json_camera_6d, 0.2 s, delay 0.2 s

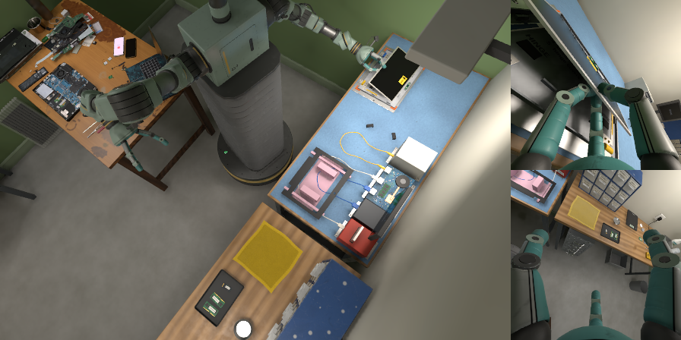R -382 -44 1043, 59 72 35, -70 68 -23, 142, tips 0 -82 147, 71 41 147, -71 41 147. L 652 -527 1515, 78 62 -9, 1 -14 -99, 1, tips 0 12 147, 5 -3 146, -6 -3 146. Base. Camera 1379, -11 -32 -94
{"right": {"position": [-0.382, -0.044, 1.043], "rotation": [0.407, 0.112, -0.906, -0.697, 0.680, -0.229], "gripper": 0.142, "thumb": [0.000, -0.082, 0.147], "index": [0.071, 0.041, 0.147], "middle": [-0.071, 0.041, 0.147]}, "left": {"position": [0.652, -0.527, 1.515], "rotation": [0.628, -0.770, 0.116, 0.006, -0.145, -0.989], "gripper": 0.001, "thumb": [0.000, 0.012, 0.147], "index": [0.005, -0.003, 0.146], "middle": [-0.006, -0.003, 0.146]}, "base": [0.000, 0.000, 0.000]}

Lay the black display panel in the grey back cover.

{"right": {"position": [-0.382, -0.044, 1.043], "rotation": [0.407, 0.112, -0.907, -0.697, 0.680, -0.229], "gripper": 0.142, "thumb": [0.000, -0.082, 0.147], "index": [0.071, 0.041, 0.147], "middle": [-0.071, 0.041, 0.147]}, "left": {"position": [0.652, -0.527, 1.515], "rotation": [0.628, -0.770, 0.116, 0.004, -0.145, -0.989], "gripper": 0.008, "thumb": [0.000, 0.016, 0.146], "index": [0.008, -0.006, 0.146], "middle": [-0.010, -0.005, 0.145]}, "base": [0.000, 0.000, 0.000]}
